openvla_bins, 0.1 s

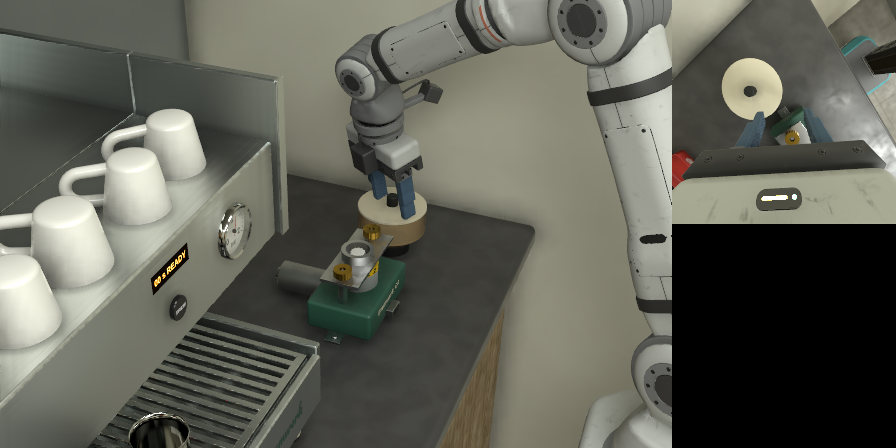R 83 -35 1415, 18 75 64, 57 45 -69, 56. Base. Camera 864, 0 -84 -54

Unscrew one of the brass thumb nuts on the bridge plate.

124 129 124 126 155 153 124 128 128 128
